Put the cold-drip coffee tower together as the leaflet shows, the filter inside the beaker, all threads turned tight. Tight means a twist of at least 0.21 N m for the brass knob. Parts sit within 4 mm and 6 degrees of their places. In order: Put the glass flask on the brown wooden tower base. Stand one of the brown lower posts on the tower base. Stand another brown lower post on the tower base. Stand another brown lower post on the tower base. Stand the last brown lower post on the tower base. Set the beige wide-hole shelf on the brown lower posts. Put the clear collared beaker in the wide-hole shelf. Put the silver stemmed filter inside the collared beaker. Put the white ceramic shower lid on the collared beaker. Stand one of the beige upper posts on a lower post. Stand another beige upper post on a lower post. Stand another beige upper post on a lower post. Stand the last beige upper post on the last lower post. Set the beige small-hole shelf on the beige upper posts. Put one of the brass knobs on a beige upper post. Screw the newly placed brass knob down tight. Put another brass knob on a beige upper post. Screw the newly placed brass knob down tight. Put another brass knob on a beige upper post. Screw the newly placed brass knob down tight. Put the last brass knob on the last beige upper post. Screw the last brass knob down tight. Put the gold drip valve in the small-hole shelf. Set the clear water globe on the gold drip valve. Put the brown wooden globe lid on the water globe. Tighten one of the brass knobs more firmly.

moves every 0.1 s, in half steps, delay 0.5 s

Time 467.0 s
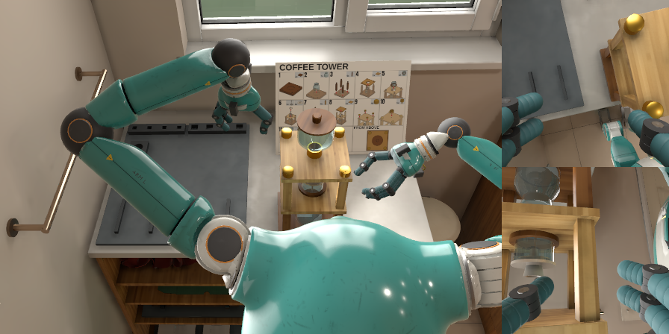C547 R562734452417553484519500402049t500467646i512533647m488532647e661723410 L489691459506596526595502470069t500544646i512458647m488457646e419654416

Rt500503499i500497499m500497499 L510502494501522503500t500488500i500512500m500512500
Rt500496501i500501501m500502501 L514504492501526503500t500498500i500502500m500502500e503496499
Ri500504502 L519506491502532504500t500493498i500506499m500506499
L523506488502536504500t500498500i500501500m500501500
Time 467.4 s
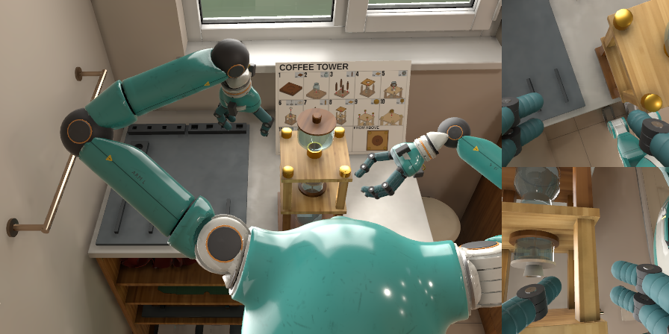C547 R562734452417553484519500402039t500472645i512528646m488527647e661723410 L490691459509596525592502460066t500542646i512459647m488459647e418654416

Rm500501500 L526510487502536504500t500493499i500506499m500505499
L528508484502536504500t500499501i500503500m500502500
L528506480502536504500t500496499i500504499m500503499
L528508480501538505500t500491497i500508498m500508498
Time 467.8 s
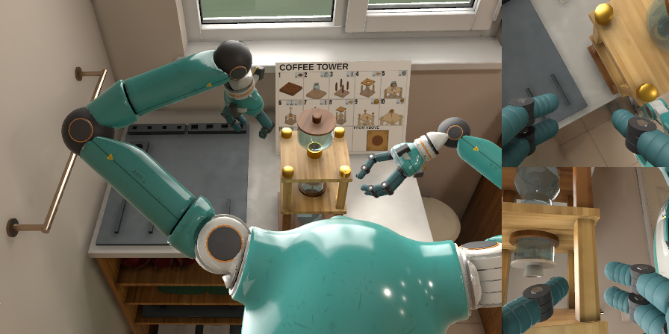C547 R562733452417553484519500402031t500476645i512525646m488524646e660723409 L493691458511596524583505444044t500531646i512470647m488470647e419654417

L529508478501538505500t500498500i500501500m500501500
L530508476502538504500t500503501i500498501m500499501e514492511
L530506476502536504500e516492512
L529506475501536505500e519492516
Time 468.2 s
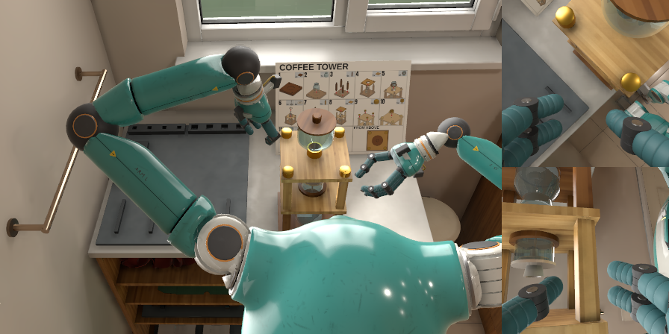C547 R562734452417553484519500402036t500473645i512526647m488526647e660723409 L499693454515596523564508424034t500526645i512475646m488474646e421654419

L529506475501538505500
L529510478501538505500
L531504479504536505500
L531506479503536506500
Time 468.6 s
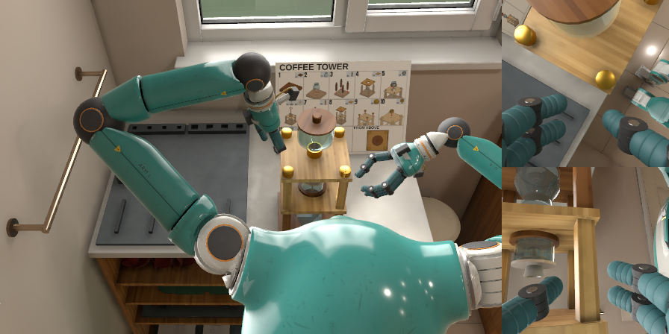C547 R562734452417553484519500402036t500473645i512526647m488526647e660723409 L505695450517597520540512409030t500524645i512477646m488476646e423653422

L531508479501536505500
L530508481501536505500
L530508485500536507500e530492520
L530508488500536507500
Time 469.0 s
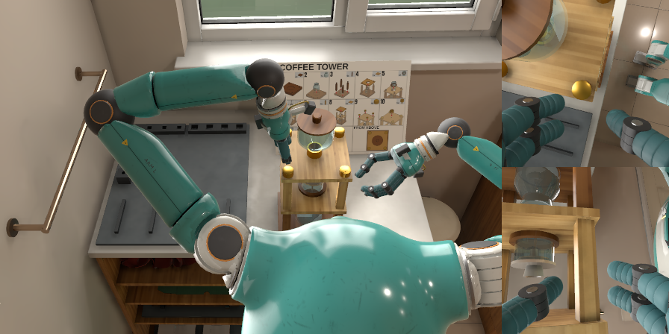C547 R562734452417553484519500402036t500473645i512526647m488526647e661723410 L512696444518597517512515402033t500526645i512475646m488475646e428651426

R497504498500506500500 L529508489501536505500
R490510497498510499500 L529510494501536505500
R487508495500512500500 L530510497501536505500
R487508495500512500500 L531510499501534505500
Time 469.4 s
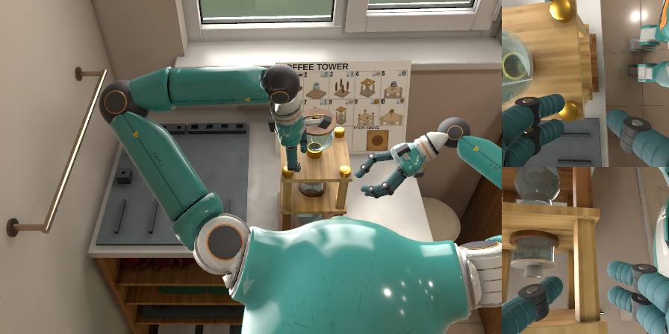C547 R562734452417553484519500402036t500473645i512526647m488526647e661723410 L519698440517598513484516403033t500526645i512475646m488475646e434650432

R488510493500512500500 L533512503501534505500
R488508493500512500500 L534514506500536507500
R487508495500514500500 L533516510500536507500e541508524
R487508495500514500500 L533518515501536505500e541510522
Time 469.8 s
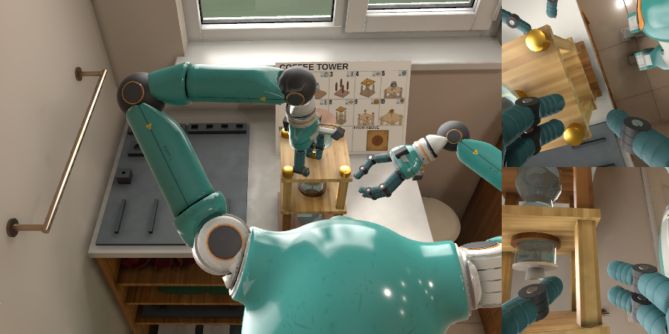C547 R561735451416554488514499401036t500473645i512526647m488526647e661723408 L526700438516598510457515411033t500526645i512475646m488475646e441650437

R487508495500512500500 L532518517501536505500e541514522
R487508495500512500500 L533520519500538507500e542516523
R489510496500512500500 L532522521500536507500
R489508496500510500500 L531524523500536507500
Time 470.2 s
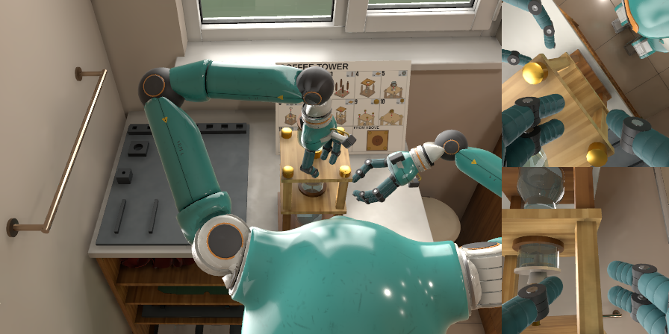C547 R558737450416554496505500400036t500473645i512526647m488526647e662724406 L533703439513599506434513426033t500526645i512475646m488475646e450652443

R485508498502506501500 L527522521500534507500
R482510499 L524522519499532506500
R481512501 L518518517500528504500
R481510501 L513516513500526504500
